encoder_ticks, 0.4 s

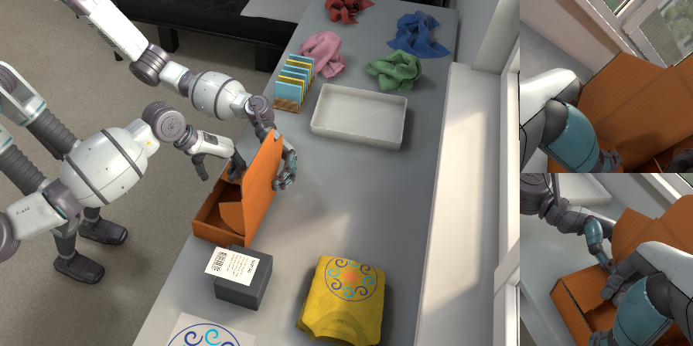R joints 70 40 -56 114 39 -72 33, 690 -72 848, 0 -2 -100, 89 46 -1, 50, tips 22 21 153, 30 92 155, 6 92 154. L joints 50 15 -21 77 91 -42 11, 814 -21 815, -7 -98 -21, -100 7 0, 29, tips 21 -34 153, 30 -83 155, 6 -83 154. Torso joints 448. Base. Camera 1067 -850 1830, -21 63 -75, 95 32 0
2848,2508,1414,3346,2496,1224,2418,50,22,21,153,30,92,155,6,92,154,2615,2218,1805,2929,3086,1571,2176,29,21,-34,153,30,-83,155,6,-83,154,448,0,0,2048

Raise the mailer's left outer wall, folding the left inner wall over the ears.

2935,2478,1351,3241,2754,1348,1954,52,22,21,153,30,94,155,6,94,154,2616,2218,1805,2930,3085,1570,2176,30,19,-32,153,30,-83,155,6,-81,154,447,0,0,2048
